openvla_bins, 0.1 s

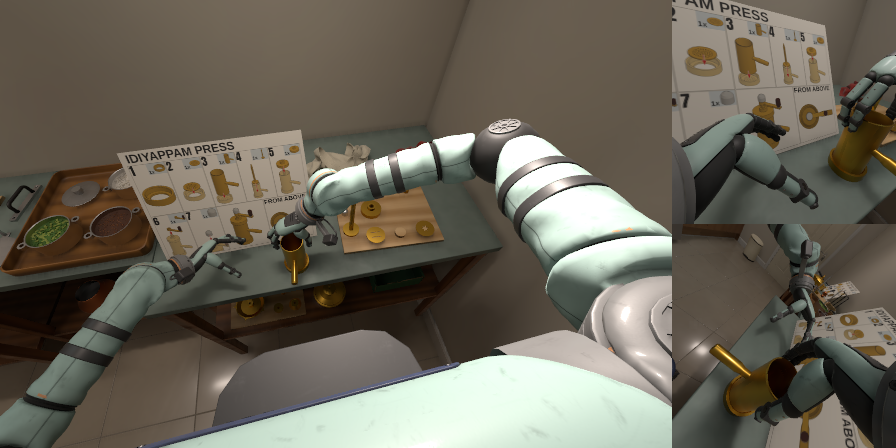R -106 49 633, 1 55 83, -100 2 1, 64, tips 13 1 105, 20 78 105, 5 78 105. L -244 83 648, 76 29 58, 11 82 -56, 81, tips 13 7 104, 20 -86 105, 5 -86 105. Base. Head -13 54. Camera 661, 1 -56 -83

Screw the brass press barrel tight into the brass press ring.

127 128 128 129 107 98 204 128 128 128 128 128 128 128 128 128 128 128 128 128 128 128 255 128 128 128 128 128 128 128 128 128 128 128 128 128 128
